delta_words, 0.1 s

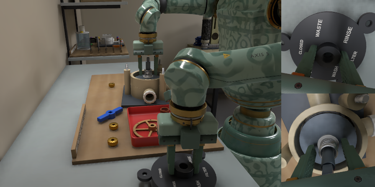R 25 255 862, 0 100 1, 100 0 3, 47. L 86 328 392, 0 100 1, 100 0 3, 41. Base. Camera 372, -1 37 93, 100 2 0

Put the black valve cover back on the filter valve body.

R right 1 up 11 away 1 tipaway 0 L right 1 up 11 away 1 tipaway 0 close 10 B500500500
